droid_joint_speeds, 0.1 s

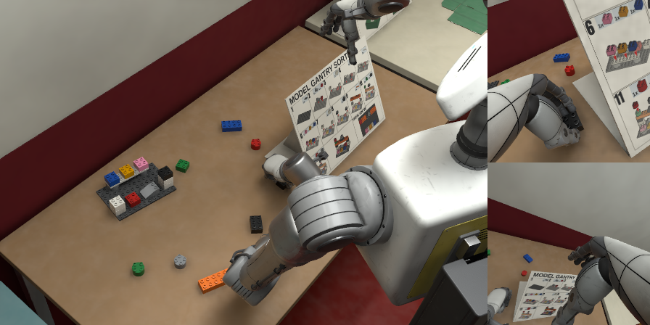R joints 92 50 -58 110 -110 97 -103, 560 -55 500, 0 0 -100, 100 0 0, 104, tips 9 -10 133, 25 112 135, 7 113 135, -11 113 131. L joints 16 12 -52 91 -15 -70 89, 573 22 24, 11 -27 -96, -93 -37 0, 29, tips 15 -26 134, 26 -72 136, 7 -72 136, -11 -44 71. Torso joints 931. Base. Camera -386 624 1306, 61 -30 -74, -37 -93 7

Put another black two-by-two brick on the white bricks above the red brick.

[0.00, 0.00, 0.00, 0.00, 0.00, 0.00, 0.00, 0.00, 0.000, 0.000, 0.000, 0.000, 0.000, 0.000, 0.000, 0.000, 0.000, 0.000, 0.000, 0.000, 0.00, 0.00, 0.00, 0.00, 0.00, 0.00, 0.00, 0.87, -0.002, -0.056, -0.024, -0.009, 0.016, -0.008, 0.000, 0.012, -0.013, 0.000, 0.000, 0.000, 0.000, 0.000, 0.000, 0.00]
